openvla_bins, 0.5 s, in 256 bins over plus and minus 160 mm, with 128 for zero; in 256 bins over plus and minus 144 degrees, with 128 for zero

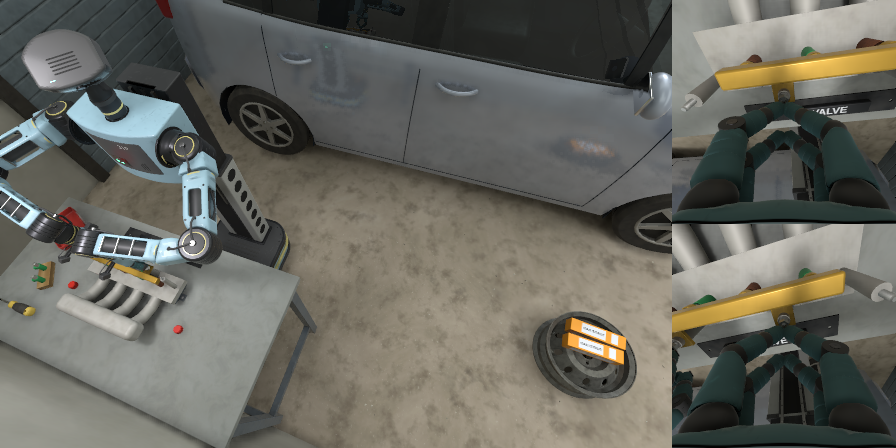R -775 78 1135, 17 30 94, -83 -46 30, 0, tips 18 -7 131, 19 7 132, -19 7 132, -19 -7 132. L -634 119 1103, 16 30 94, -88 -40 27, 0, tips 18 6 131, 19 -6 131, -19 -5 131, -19 7 131. Base. Camera 1950, -6 -47 -88

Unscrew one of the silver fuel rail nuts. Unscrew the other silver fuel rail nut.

131 141 120 131 155 178 0 128 130 127 128 126 128 128 126 128 128 130 128 132 141 120 131 154 177 0 128 132 130 128 123 131 128 123 132 128 133 131 128 128 128
